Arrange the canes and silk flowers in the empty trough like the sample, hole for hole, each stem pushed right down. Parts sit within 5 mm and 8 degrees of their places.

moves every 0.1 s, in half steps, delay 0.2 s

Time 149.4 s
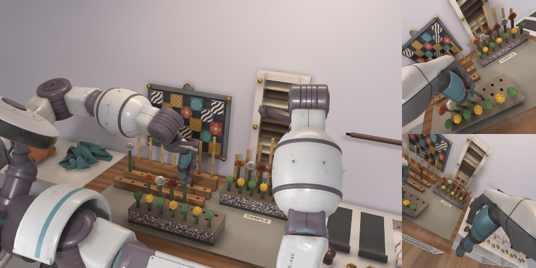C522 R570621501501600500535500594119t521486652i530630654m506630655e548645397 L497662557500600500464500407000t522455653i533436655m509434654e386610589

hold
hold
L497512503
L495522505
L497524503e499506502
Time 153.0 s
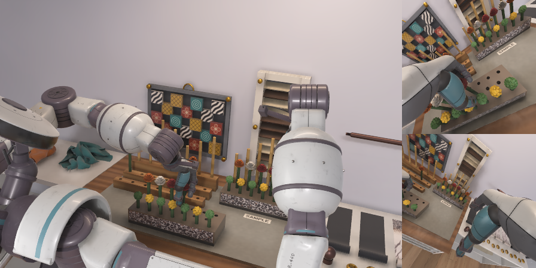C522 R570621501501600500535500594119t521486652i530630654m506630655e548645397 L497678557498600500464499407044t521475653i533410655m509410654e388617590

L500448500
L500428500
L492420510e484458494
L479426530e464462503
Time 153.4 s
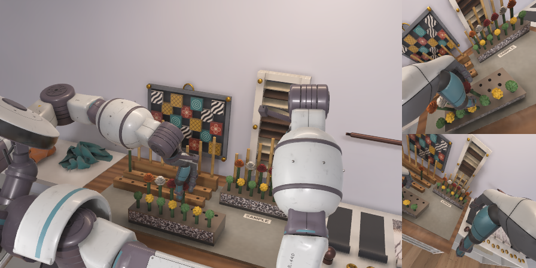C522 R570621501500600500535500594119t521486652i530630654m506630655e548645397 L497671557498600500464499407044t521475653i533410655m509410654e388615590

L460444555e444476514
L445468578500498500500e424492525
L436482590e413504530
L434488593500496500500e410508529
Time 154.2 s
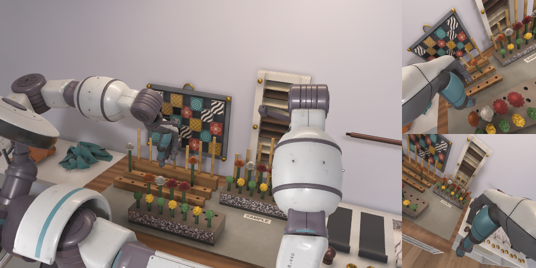C522 R570621501500600500535500594119t521486652i530630654m506630655e548645397 L478655583498600500466499406044t521475653i533410655m509410654e363609596

L434494593502496500500e416514511
L434496591500496500500e421514507
L434496593500496500500e425514504
L433496593502496500500e424516502
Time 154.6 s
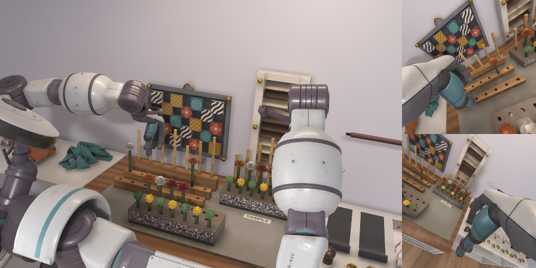C522 R570621501500600500535500594119t521486652i530630654m506630655e548645397 L464654602499600500469500405044t521475653i533410655m509410654e345612599

L433500593e428516499
L433500593501496498500e432520499
L437502588e437518497
L444502580e450514496
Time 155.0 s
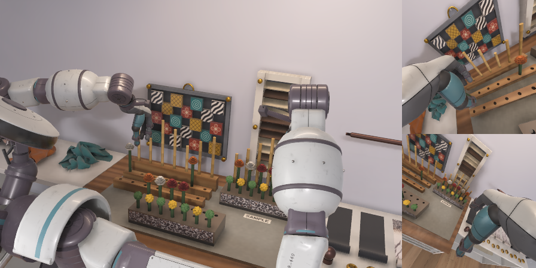C522 R570621501500600500535500594119t521486652i530630654m506630655e548645397 L450654621499600500471500404044t521475653i533410655m509410654e329615599

L454504563
L467506543
L483504525
hold
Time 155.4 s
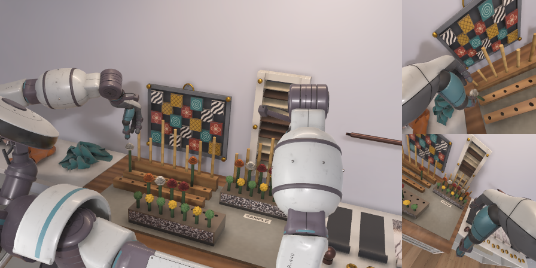C522 R570621501501600500535500594119t521486652i530630654m506630655e548645397 L439654636500600500472500404044t521475653i533410655m509410654e318618599

hold
hold
L500500500
L500504500
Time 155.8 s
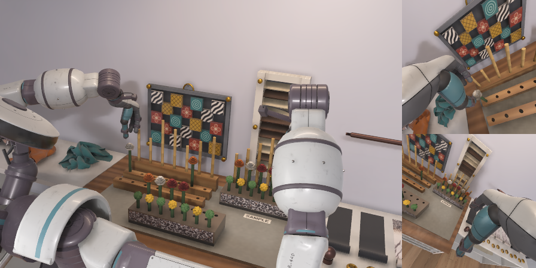C522 R570621501501600500535500594119t521486652i530630654m506630655e548645397 L438655638500600500472500404044t521475653i533410655m509410654e316619599

L499520502500498500500
L499542502
L499570502e493526504
L498586500
L500590500
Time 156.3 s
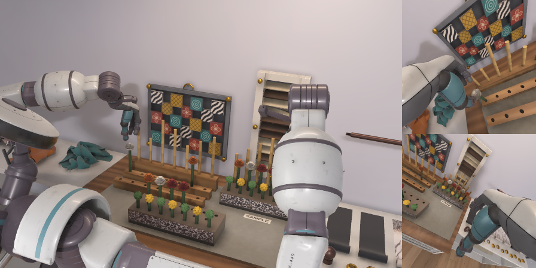C522 R570621501501600500535500594119t521486652i530630654m506630655e548645397 L438659639500600500472500404044t521475653i533410655m509410654e316622599

L500580500
L500562500
L498540500e496514501
L500520498
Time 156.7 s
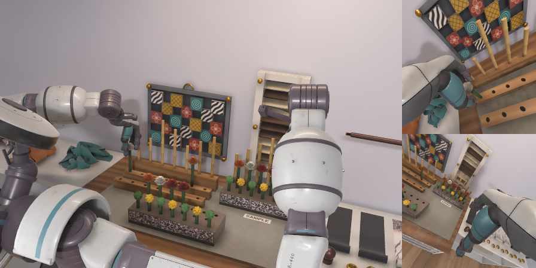C522 R570621501501600500535500594119t521486652i530630654m506630655e549645397 L438676639500600500472500404044t521475653i533410655m509410654e315629600

hold
hold
hold
Lt500498500i500502500m500501500
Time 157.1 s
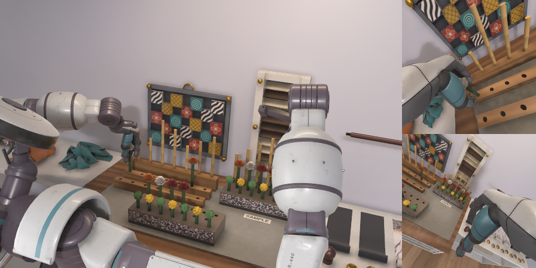C522 R570621501501600500535500594119t521486652i530630654m506630655e548645397 L438681639500600501473501404044t521475653i533410655m509410654e315632600

Lt500495500i500506500m500504500
hold
Lt500496500i500506500m500504500
Lt500496500i500506500m500504500
Li500506500m500504500
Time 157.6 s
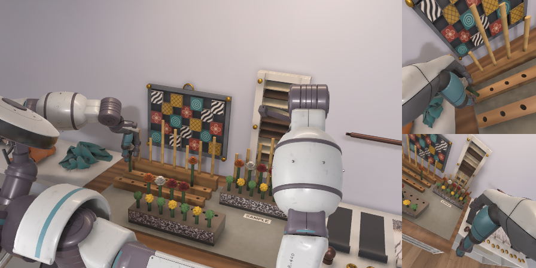C522 R570621501501600500535500594119t521486652i530630654m506630655e548645397 L438681639500600500472501404035t521470653i533415655m509414654e315631600

Lt500496500i500506500m500504500
Lt500496500i500506500m500504500
Lt500496500i500506500m500504500
Lt500496500i500506499m500504500
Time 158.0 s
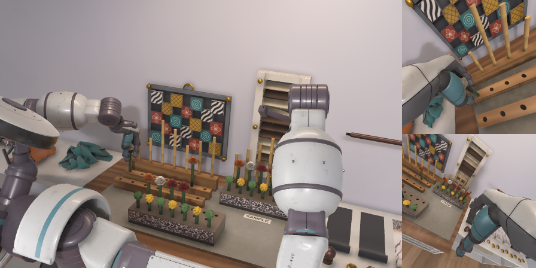C522 R570621501501600500535500594119t521486652i530630654m506630655e548645397 L438681639500600500472501404025t522466653i533423655m509419654e315631600

Lt500496500i500506499m500504500
Lt500496500i500506500m500504500
Lt500496500m500504500
Lt500496500i500504500m500504500
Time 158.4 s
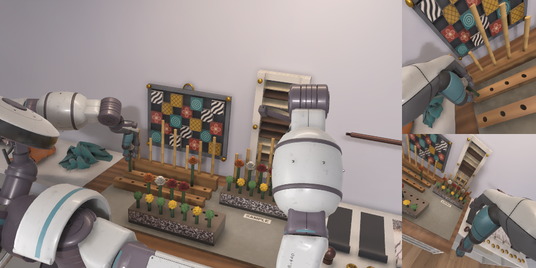C522 R570621501501600500535500594119t521486652i530630654m506630655e548645397 L438681639500600500472501404014t522461653i533430654m509423654e315631600

Lt500496500i500504500m500504500
Lt499495500m500505500
Lt499495500m500505500
Lt499500500m500505500
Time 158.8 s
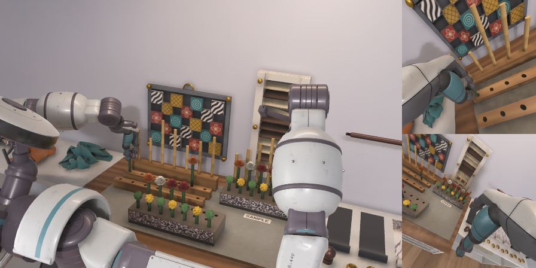C522 R570621501501600500535500594119t521486652i530630654m506630655e548645397 L438681639500600500472501404004t522457653i534435655m509428654e315631600

Lt500497499i500503499m500501499
Lt501493497i499505498m500502498
L500498500m500501498
L500482500t501493498m500503498
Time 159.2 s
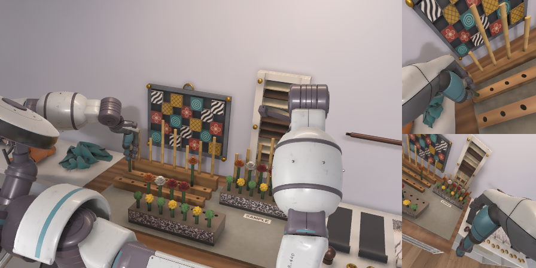C522 R570621501501600500535500594119t521486652i530630654m506630655e548645397 L438681639500600501473501404002t521456653i534437655m509431655e315631600

L500460502i500501500
L500434502
Re500500500 L505422497e509460496
L526428479i499502499e526456498
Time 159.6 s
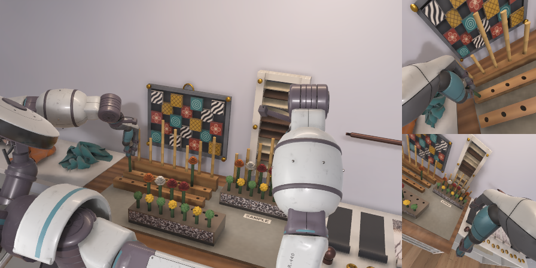C522 R570621501501600500535500594119t521486652i530630654m506630655e548645397 L438676639500600500472501404000t521454653i534438654m509430654e315630600

L551444458e550462502
L574468440500502502500t501494498m499504499e567474506
L584482432e578478505
L587492427500502500500e583482504
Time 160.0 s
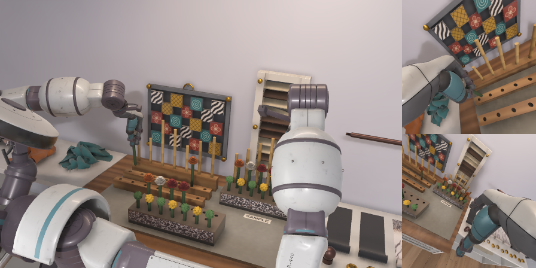C522 R570621501501600500535500594119t521486652i530630654m506630655e548645397 L444663633501600500472501404000t522454653i533438654m509430654e320622600

L586494425500502500500t500494498e585484502
L586492425500504500500t500493498e588486499
L584496423498504500500t500496499i500501500m500502499e585486495
L583500421498504500500e586484491
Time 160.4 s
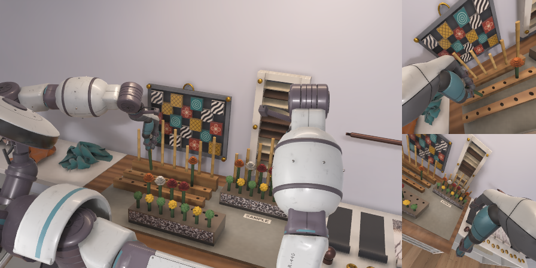C522 R570621501501600500535500594119t521486652i530630654m506630655e549645397 L462660619500600501471501404000t522453652i533439654m508431654e336618601

L583498420m500503499
L580500416500504500500
L578500417500504500500e588492482
L576500415e585490479
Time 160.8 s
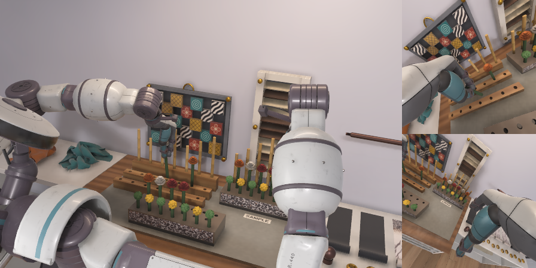C522 R570621501501600500535500594119t521486652i530630654m506630655e549645397 L479660602500600500469500405000t522453652i533439654m508431654e355615599

L573500414500504500500t499495499e586490474
L570502410e585490470
L566504407500504498500e582488467
L558502403
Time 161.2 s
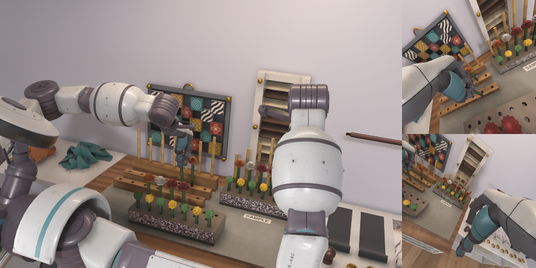C522 R570621501501600500535500594119t521486652i530630654m506630655e548645397 L495660585499600500466500406000t522453653i533439654m508431654e373614595

L550504401t500494498i499502499m500504498e573486463
L534506405498502500500t500495498e558466461
L519506413e540456463
L504502435e525470475
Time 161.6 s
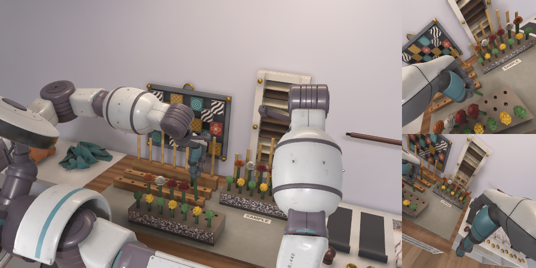C522 R570621501501600500535500594119t521486652i530630654m506630655e549645397 L506661565500600500465500406000t522453653i533439654m509431654e389611588

L496504458t499495499i500501500
L494502483
L497502495
hold
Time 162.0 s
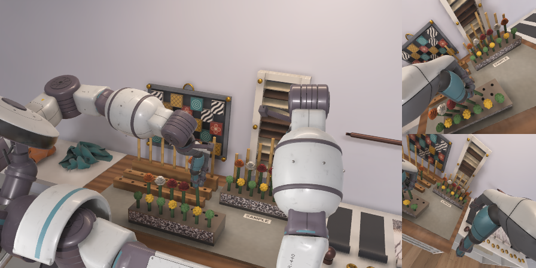C522 R570621501501600500535500594119t521486652i530630654m506630655e548645397 L507662553500600499464499407000t522453653i533439654m509431654e395605582

hold
hold
L498506500500500506500
L498512500500500510500
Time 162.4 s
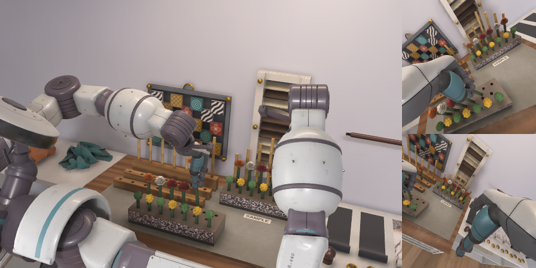C522 R570621501501600500535500594119t521486652i530630654m506630655e548645397 L507662552500600499464499407000t522453653i533439654m509431654e395605583

L498518499500500510500
L498516500500500506500
L498516500
L500514500
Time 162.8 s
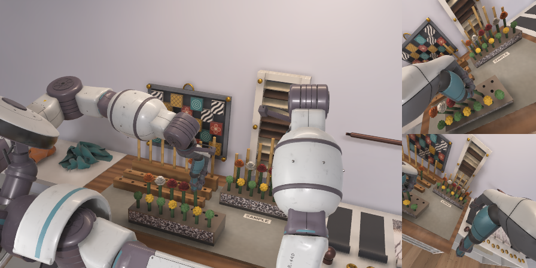C522 R570621501501600500535500594119t521486652i530630654m506630655e548645397 L506665552494600499464497407000t522453653i533439654m509431654e397606582

L500518498
L500522500500500502500
L502530501501500504500
L506534500499500504500e515508494
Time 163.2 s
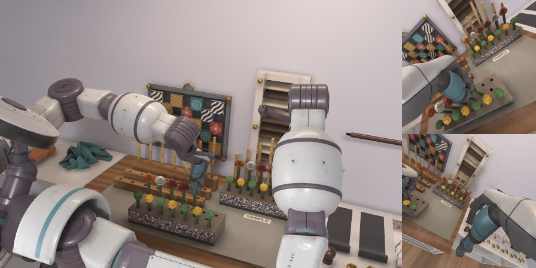C522 R570621501501600500535500594119t521486652i530630654m506630655e548645397 L506668552493600499464496407000t522453653i533439654m509431654e398608582

L508538500500500506500e515510494
L506536500
L504530499
L502520501500500500500
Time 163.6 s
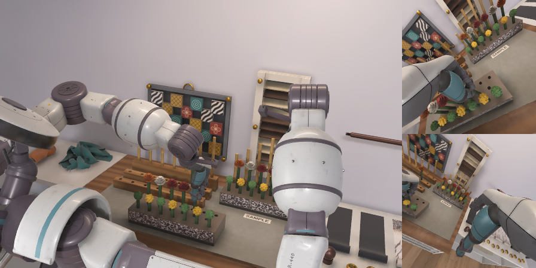C522 R570621501501600500535500594119t521486652i530630654m506630655e548645397 L507675552489599498464495407000t522453653i533439654m509431654e400610581

L500510500
hold
hold
hold
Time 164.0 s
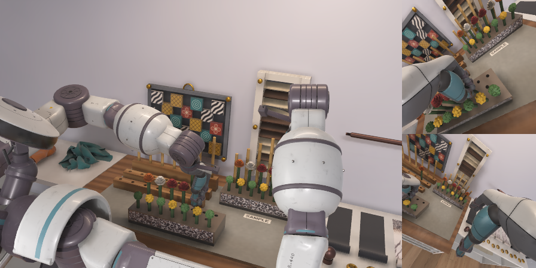C522 R570621501501600500535500594119t521486652i530630654m506630655e549645397 L507679553489599498464495407000t521453653i533439654m509432654e402613581

Lt500498500i500501500m500501500
Lt500499500i500501500m500501500
Lt500501500i500499500m500499500
Li500498500
Lt500501500i500496501m500498500
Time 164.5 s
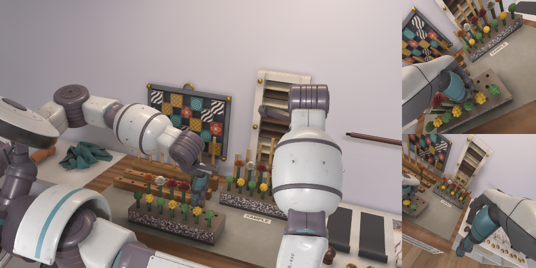C522 R570621501501600500535500594119t521486652i530630654m506630655e549645397 L507679552489599498464495407000t521454653i534438655m509432654e401613581

Li500498500m500498500
Lt500505500i500494500m500494500
Lt500509500i500487500m500489500
Lt501511500i499485498m500484500
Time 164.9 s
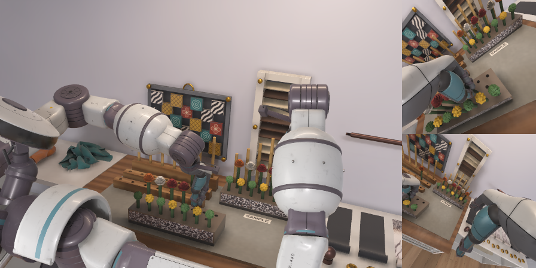C522 R570621501501600500535500594119t521486652i530630654m506630655e549645397 L508679552489599498464495407001t521454653i534436655m508430654e401613581

Lt501512500i499479498m501482500
Lt500512500i500484500m501488501
Lt500510500
Lm500500501
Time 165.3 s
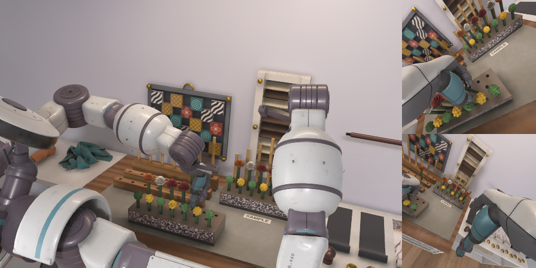C522 R570621501501600500535500594119t521486652i530630654m506630655e549645397 L508679552489599498464495407028t521465653i533420653m509414654e401613581

hold
L500490500
L500474500
L500450500
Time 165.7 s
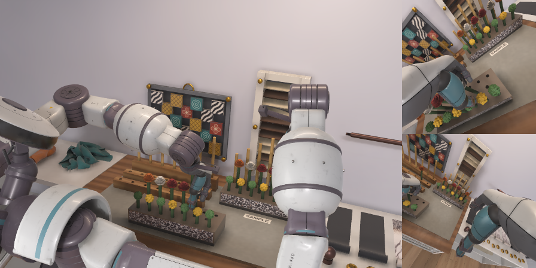C522 R570621501501600500535500594119t521486652i530630654m506630655e549645397 L507679552489599498464495407045t521475653i533410654m509409655e401613582

L500430500t500499500e495462489
L499420511e489458490
L499422527e483464496
L497438554500498498500e471476507
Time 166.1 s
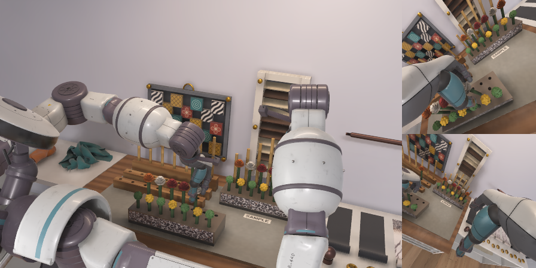C522 R570621501500600500535500594119t521486652i530630654m506630655e549645397 L508670552489599498464495407045t521475653i533410654m509409655e401608581

L494460584501496496500e463490517
L491478603501496496500e457502525
L491486612500496494500e455508528
L492488609502494493500e459510525
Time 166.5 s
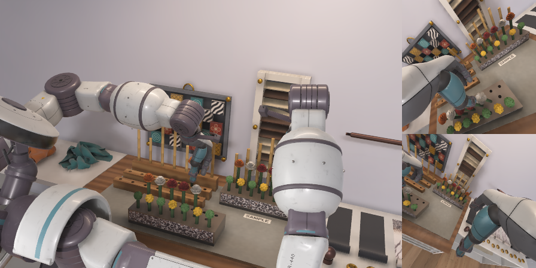C522 R570621501501600500535500594119t521486652i530630654m506630655e548645397 L507657562490600499465495406044t521474653i533410654m509409655e395603581

L492490607502494491500e460508522
L492494607502494493500
L492494609502496493500
L493500603502496493500
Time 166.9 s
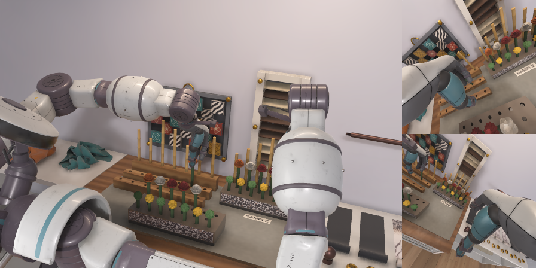C522 R570621501501600500535500594119t521486652i530630654m506630655e548645397 L505654585495600499469497405044t521474653i533410654m509409655e387605587

L493500595502496493500e475512515
L494504574
L496506549
L500506525501500498500
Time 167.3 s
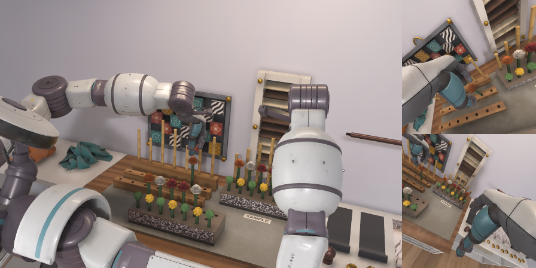C522 R570621501501600500535500594119t521486652i530630654m506630655e548645397 L504654606499600499471499404044t521474653i533410654m509409655e381608590

L500502510
hold
L500500500
hold
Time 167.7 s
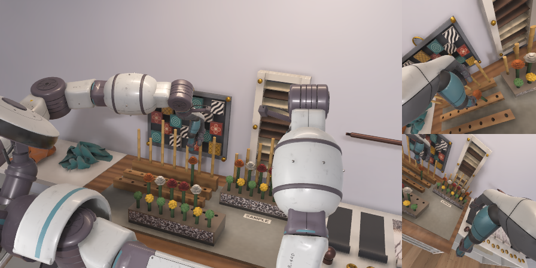C522 R570621501501600500535500594119t521486652i530630654m506630655e548645397 L503655613500600500472500404044t521474653i533410654m509409655e380610591

L500500500
hold
L500510500
L500530500
L498556500
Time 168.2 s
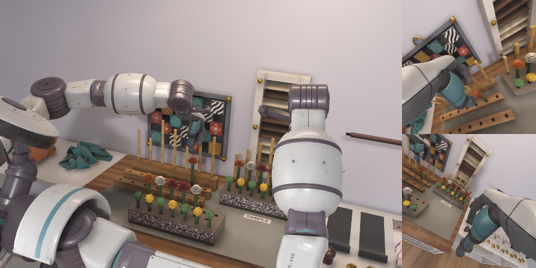C522 R570621501501600500535500594119t521486652i530630654m506630655e548645397 L503655613500600500472500404044t521474653i533410654m509409655e380610591

L498580500e499532511
L498590500e500534510
L500588500
L500572500
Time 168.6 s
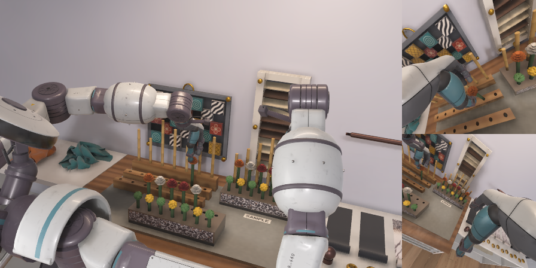C522 R570621501501600500535500594119t521486652i530630654m506630655e548645397 L503667613500600500472500404044t521474653i533410654m509409655e379615593

L500550500
L500528500
hold
hold
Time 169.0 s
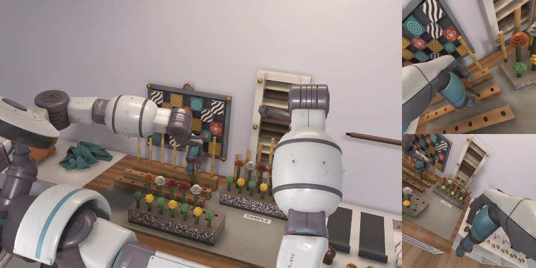C522 R570621501501600500535500594119t521486652i530630654m506630655e549645397 L503680613500600500472500404044t521474653i533410654m509409655e379622595

hold
Lt500497500i500502500m500504499
Lt500495500i500504500m500506499
hold
Lt500496500i500504500m500505500
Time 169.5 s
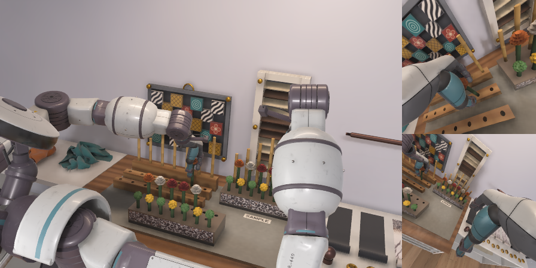C522 R570621501501600500535500594119t521486652i530630654m506630655e549645397 L503681613500600500472500404043t521474653i533410654m509410655e379623595

Lt500496500i500504500m500504500
Lt500496500m500504500
Lt500496500i500504500m500504500
Lt500496500i500503500m500504500
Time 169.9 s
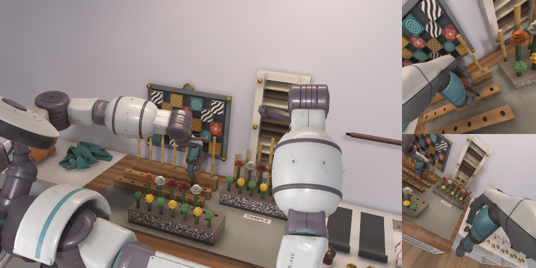C522 R570621501501600500535500594119t521486652i530630654m506630655e549645397 L503681613500600500472500404031t521468653i533415654m509417654e379623595

Lt500496500i500504500m500504500
Lt500496500i500504500m500504500
Lt500496500m500504500
Lt500496500i500504500m500504500
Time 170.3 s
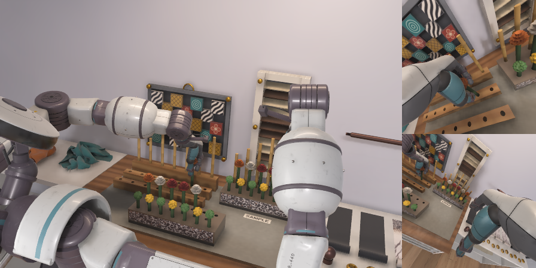C522 R570621501501600500535500594119t521486652i530630654m506630655e549645397 L503681613500600500472500404022t522464653i533419654m509422654e379623595

Lt500496500i500504500m500504500
Lt500496500i500504500m500504500
Lt499496500i500504500m500504500
Lt499496500i500504500m500504500
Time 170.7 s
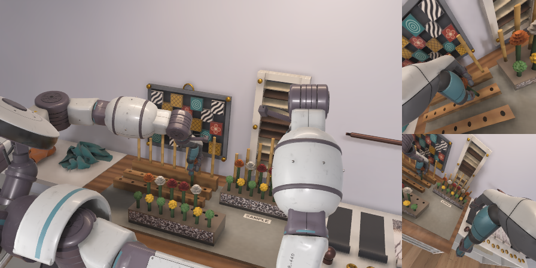C522 R570621501501600500535500594119t521486652i530630654m506630655e549645397 L503681613500600500472500404012t522459653i533424654m509427654e379623595

Lt500495500i500504500m500505500
Lt500500499i500504500m500500501
Lt500501500i500504500m500499500
L500502500t500496499i500500499m500502499
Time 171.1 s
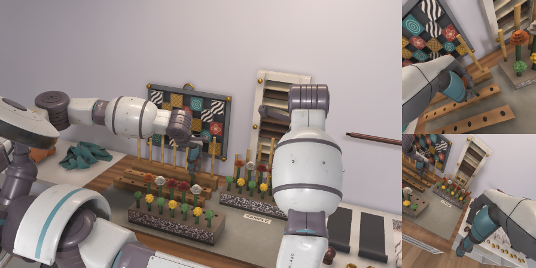C522 R570621501501600500535500594119t521486652i530630654m506630655e549645397 L503681613500600500472500404004t521455654i533429654m509431655e379623595

Lt501491498i500500499m500504498
Lt501492499m500503499
L500490500t500494498i499502499m499503499
L500472500i499504499
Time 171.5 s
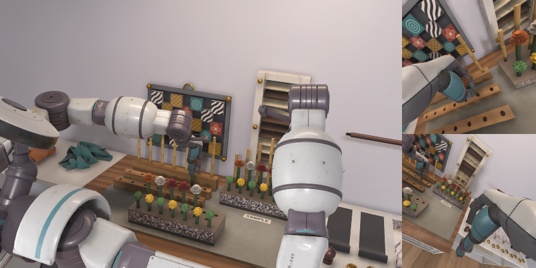C522 R570621501501600500535500594119t521486652i530630654m506630655e549645397 L503681613500600500472500404001t522453653i534430654m509432654e379623595

L500448500t500495498e502470493
L500426500m500502499e501456489
L506418484t501495499i499503499e509454485
L514434455e518464483
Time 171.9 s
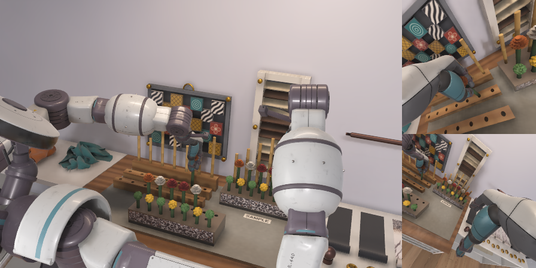C522 R570621501500600500535500594119t521486652i530630654m506630655e548645397 L503676613500600500472500404000t521451652i534429654m508435654e379620595

L525452428500502502500m500501500e532466478
L530472406500504502500e537472476
L533484393
L533492391498504500500i499504499
